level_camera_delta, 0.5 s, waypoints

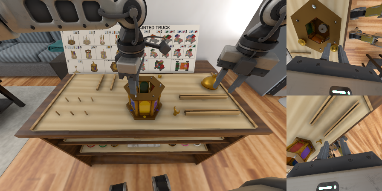R 275 234 270, -1 100 1, 87 1 -49, 36. L -30 238 270, 0 100 0, -19 0 -98, 24. Base. Head -9 46. Camera 428, 0 72 70, 100 0 0

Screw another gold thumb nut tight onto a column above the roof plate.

R500500500 L503513498500499500496
